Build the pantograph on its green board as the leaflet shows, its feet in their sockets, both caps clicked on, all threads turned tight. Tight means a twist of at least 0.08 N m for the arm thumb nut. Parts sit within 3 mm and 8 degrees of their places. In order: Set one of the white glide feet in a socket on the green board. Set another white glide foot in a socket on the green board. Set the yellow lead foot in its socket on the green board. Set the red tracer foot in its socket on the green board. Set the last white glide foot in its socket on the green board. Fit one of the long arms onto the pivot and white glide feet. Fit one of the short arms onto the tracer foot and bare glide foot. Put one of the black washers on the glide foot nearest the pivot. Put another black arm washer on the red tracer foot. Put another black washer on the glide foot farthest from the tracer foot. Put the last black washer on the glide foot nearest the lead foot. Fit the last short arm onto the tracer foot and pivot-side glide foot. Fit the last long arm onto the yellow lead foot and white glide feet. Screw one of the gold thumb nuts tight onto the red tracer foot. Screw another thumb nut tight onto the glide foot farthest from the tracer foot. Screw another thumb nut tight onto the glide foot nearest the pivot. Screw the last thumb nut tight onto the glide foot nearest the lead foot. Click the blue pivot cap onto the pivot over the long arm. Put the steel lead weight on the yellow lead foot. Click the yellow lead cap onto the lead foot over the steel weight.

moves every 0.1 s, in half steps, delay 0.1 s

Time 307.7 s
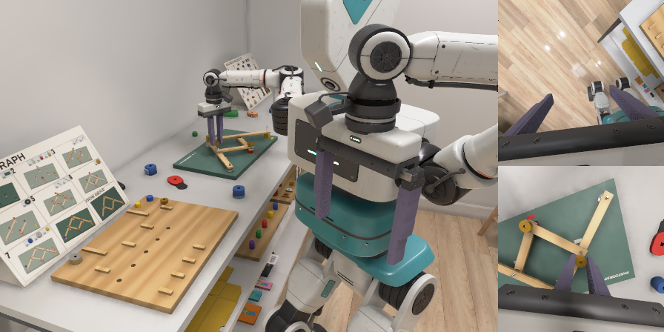C525 R462644614500600500422500437025e535576594 L539584371500600500442500581128e614526372

R507504492
R508504493
R506504494
R502506496
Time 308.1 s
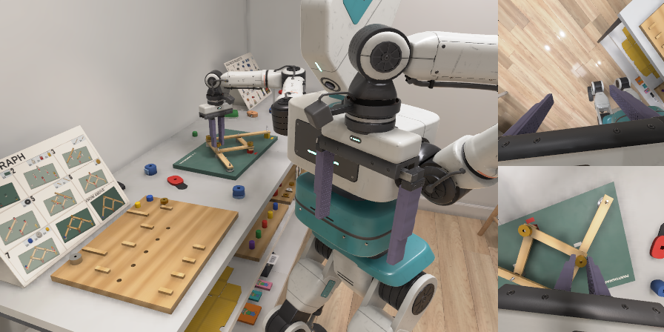C525 R464645612500600500422500437025e537576594 L539584371500600500442500581128e614526372

R502508499
R500508500
R500508500
R500508500
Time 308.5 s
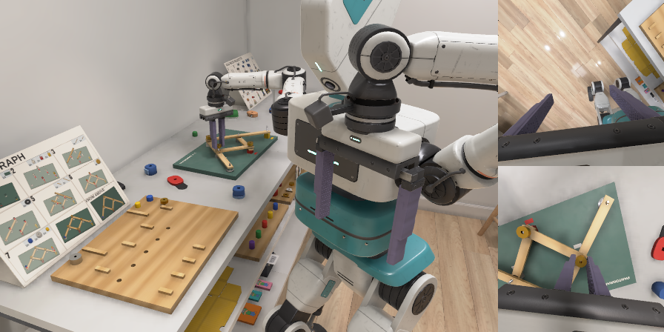C525 R464647612500600500422500437025e537576594 L539584371500600500442500581128e614526372

R500508500
R500506500
hold
hold
R500502500500544500500
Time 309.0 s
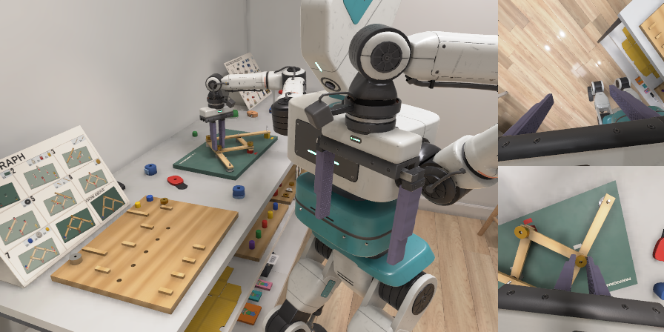C525 R464648612500600500422500437025e537577594 L539584371500600500442500581128e614526372

R500502500500590500500e500500500
R500502500500606500500
R497502499498606501500
R497502499498608501500e496494500
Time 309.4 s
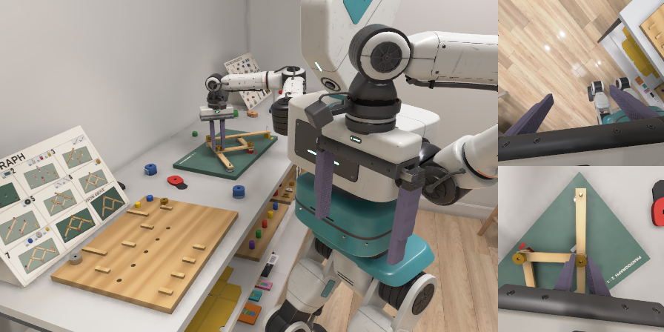C525 R464648612500600501401500486025e537576594 L539584371500600500442500581128e614526372

R497502499500608500500
R500502500500608500500
R500502500499606503500e502494499
R500502500499606503500
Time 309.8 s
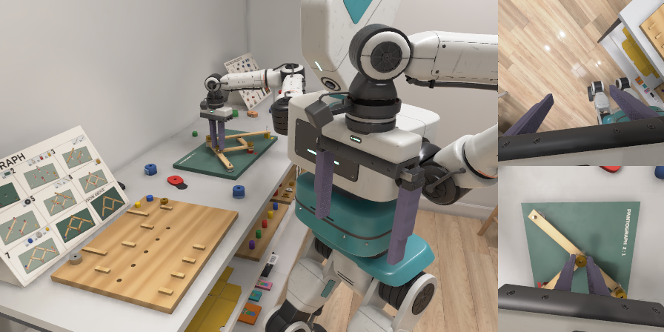C525 R464648612501600500422500563025e536573594 L539584371500600500442500581128e614526372

R500502500500608500500e497494499
R500502500500608500500
R500502500500608500500
R500502500500608500500e497492499
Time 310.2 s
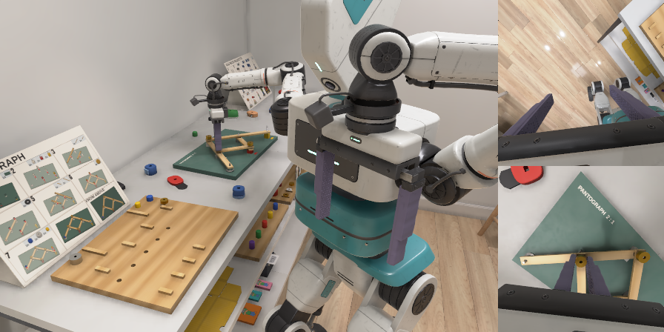C525 R464648612500600500492500600025e536571594 L539584371500600500442500581128e614526372

R500502500500606500500
R500502500500606500500
R500502500500608500500e496486498
R500502500500608500500
